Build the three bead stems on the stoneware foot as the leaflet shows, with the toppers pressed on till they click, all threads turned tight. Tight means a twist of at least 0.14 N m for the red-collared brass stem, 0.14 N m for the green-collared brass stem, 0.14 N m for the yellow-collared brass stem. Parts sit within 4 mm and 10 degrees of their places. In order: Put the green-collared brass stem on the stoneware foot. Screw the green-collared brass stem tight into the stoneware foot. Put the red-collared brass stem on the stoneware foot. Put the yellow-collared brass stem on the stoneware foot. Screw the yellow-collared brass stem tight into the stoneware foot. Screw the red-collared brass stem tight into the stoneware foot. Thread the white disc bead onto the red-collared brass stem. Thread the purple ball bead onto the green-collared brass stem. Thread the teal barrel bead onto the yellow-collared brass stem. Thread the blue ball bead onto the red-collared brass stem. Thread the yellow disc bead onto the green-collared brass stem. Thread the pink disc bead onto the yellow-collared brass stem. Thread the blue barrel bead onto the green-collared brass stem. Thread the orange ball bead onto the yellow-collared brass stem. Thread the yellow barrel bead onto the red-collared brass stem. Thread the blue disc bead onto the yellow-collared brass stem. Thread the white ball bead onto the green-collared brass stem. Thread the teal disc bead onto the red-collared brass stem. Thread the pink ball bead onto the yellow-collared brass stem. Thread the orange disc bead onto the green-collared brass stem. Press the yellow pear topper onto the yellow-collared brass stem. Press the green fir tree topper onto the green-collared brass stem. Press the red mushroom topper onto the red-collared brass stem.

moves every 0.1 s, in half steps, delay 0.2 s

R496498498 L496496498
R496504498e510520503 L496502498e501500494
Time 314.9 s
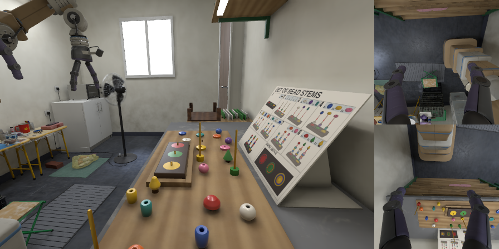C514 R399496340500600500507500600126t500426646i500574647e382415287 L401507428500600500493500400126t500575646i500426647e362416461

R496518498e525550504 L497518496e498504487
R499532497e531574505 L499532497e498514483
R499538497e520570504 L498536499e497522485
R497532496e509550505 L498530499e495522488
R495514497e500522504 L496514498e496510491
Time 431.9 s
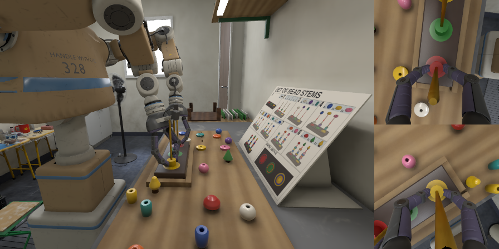C514 R488561373527593477435500424022t500481646i500519647e467464347 L491561415503593464400500492021t500519646i500481646e476454476

R497496494500402500500t500495500i500504500 L494498499502400501500t500505500i500495500e509550514
R497498492502392501500t500493500i500506499 L496496495502392501500t500506500i500494500
R498498490502388501500t500496500i500506499 L495496493501388498500i500496500
R498498490502388501500i500503500e497506381 L494496490501388498500
R499498493502390501500t500504500i500496500e489518379 L494498490501390498500t500495500i500504500
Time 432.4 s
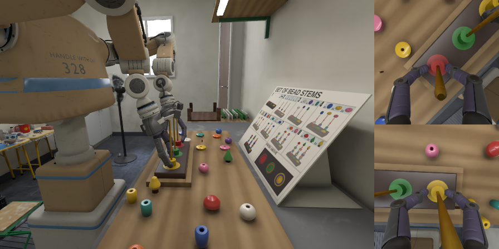C514 R488561372535594501505499400034t500474646i500525646e468458336 L491561415526594476433499426034t500526646i500475646e477460476

R500498496502390501500i500496500e483530390 L497498492503390499500t500495500
R503498495502392501500t500504500i500495500 L498498495503392499500t500495500
R504498497502410501500t500504500i500496500 L497496496501410498500t500498500i500504500
R502496501501436498500t500504500i500496500 L496498498501438498500t500501500i500504500e483510446
R498496504501486498500t500504500i500496500 L497496501501486498500
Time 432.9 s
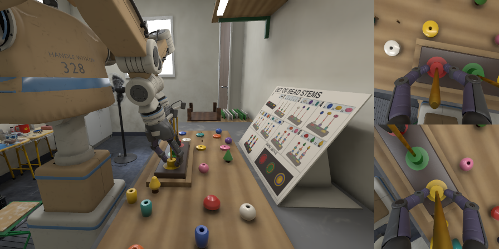C514 R488561371518594530585500448028t500478646i500523646e466461309 L491561414534594508524500403027t500522646i500478646e475463452

R496496503500534500500t500499500i500499500 L498496504500532500500t500496499i500504499
R494498503500574500500t500507498i500490497 L497498505500574500500t500487496i500515494
R495498506498598499500t500515494i500478491 L498498508500600500500t500481493i500525489
R495498509498606499500t500521491i500471486e519502576 L498498508499608502500t500481492i500528487
R496498507500612500500i500473487e519498598 L500498509499610502500t500481492i500528487
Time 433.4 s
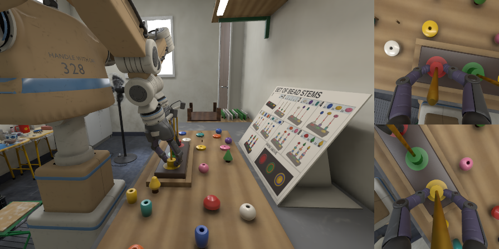C514 R488561371524593527575500433023t500480646i500519646e465462308 L490561414536593502506500400022t500520645i500481646e474462450

R496496507500612500500t500521491i500472487e514506607 L500498509500610500500
R499496506498612499500t500520492e505506611 L501498507500610500500
R501496507498614499500 L502498505499612502500t500480492
R502496505498610499500e492508593 L502498505499610502500
R501496503499588497500e490502571 L501498503497590501500e497488510
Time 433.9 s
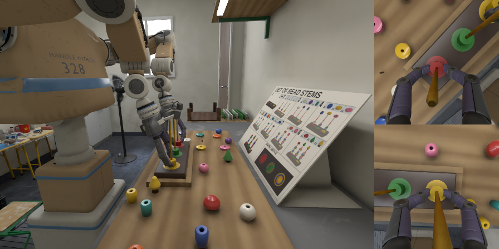C514 R488561372535594494484500401021t500481645i500518646e469463332 L491561415521594472419501441021t500519645i500482645e477459473

R500496500499562497500t500515494i500478491e488494553 L502498501499562502500t500485494i500521491e495456459
R498496499500514500500t500505499i500492498 L499496502500512500500t500495499i500508498
R497496496500468500500t500499500i500501500 L496496503503468499500t500501500i500499500e499496497
R497496494500426500500t500497500i500503500 L493498501502426501500t500503500i500497500e507540526
R497498494500402500500t500495500i500504500 L493500501500400500500t500505500i500496500e510554516
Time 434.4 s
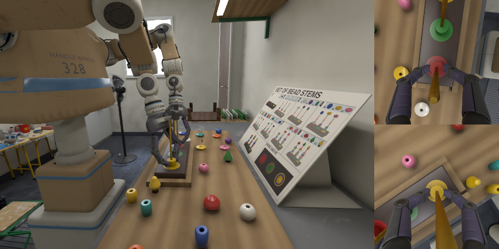C514 R488561373528593478440500420023t500480646i500520646e467463348 L491561415505593464401500486022t500520646i500481646e475452474

R497498494502392501500t500494500i500505500 L495498497500392500500t500506500i500495500
R496498491502388501500 L495496493501388498500
R498498490502390501500e497504385 L494496490501390498500
R499498493502388501500t500505500i500495500e489516379 L494496490501388498500t500495500i500504500
R500498496502390501500t500505500i500495500 L497498492503388499500t500495500i500504500
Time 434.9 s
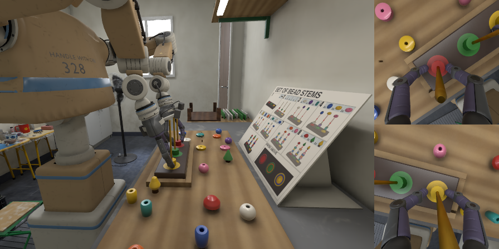C514 R488561372535593508525499403036t500473646i500526647e468457330 L491561415530593481449499414035t500527646i500475646e477460472

R502496496502392501500t500505500i500495500 L497498494503392499500t500495500
R504496497502410501500t500505500i500495500 L497498496501410498500t500495500i500504500
R502496501502438501500t500505500i500495500 L498498499500438500500t500495500i500504500e485504451
R499498502500486500500t500501500i500498500 L496498503500486500500t500501500
R495498504500532500500t500508497i500487495 L497496505500534500500t500493498i500510497
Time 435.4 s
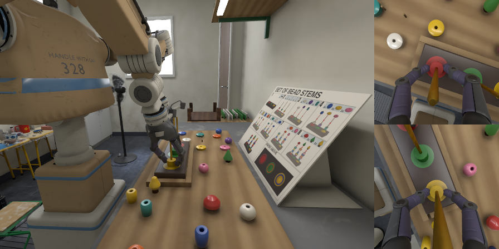C514 R488561371515593532591500459025t500479646i500521647e465459309 L490561414533593512535500406025t500521646i500479646e474465448

R495498506500574500500t500516493i500477490 L498498508500574500500t500485494i500521492
R495498506498598499500t500521491i500470486 L498498508500598500500t500478491i500528487
R495496506498610499500i500471486 L498498508500610500500
R496496507498612499500i500471486 L498498508500610500500t500479491i500528487
R498496508499614497500 L500498509500612500500
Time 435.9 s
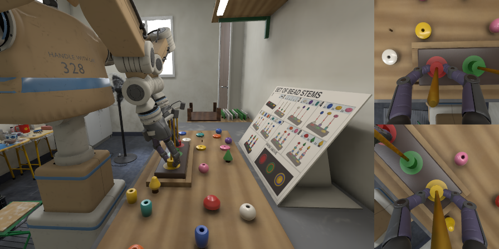C514 R488562371528594521561500421021t500481646i500518646e466460313 L490561414535594496487500401021t500519646i500482646e475461455

R500496509499612497500t500521491 L501498507499612502500
R501496507498614499500e498516603 L501498507499614502500
R502496505498610499500 L502496505499612502500
R503496504498590499500e490504571 L501498503497592501500e496484507
R502496501499562497500t500515494i500477491 L501498503498564499500t500484494i500521491e494452456
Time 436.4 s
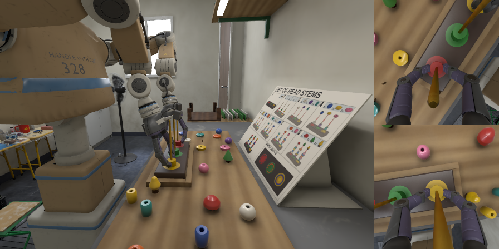C514 R488562372533594488466500406021t500481646i500519646e469463337 L491562415515594468410500457021t500519646i500482646e476459477

R499496497501514498500t500505498i500492497 L498496504500516500500t500495498i500508498
R498496495500468500500t500499500i500501500 L496496503502468501500t500501500i500499500e500500500
R498496495500428500500t500497500i500503500e506474458 L493498501502426501500t500503500i500497500e507542531
R498496495500402500500t500496500i500505500 L493498501500402500500t500505500i500496500e510554516
R495498493500388500500t500493500i500506500 L495496497501390498500t500506500i500494500
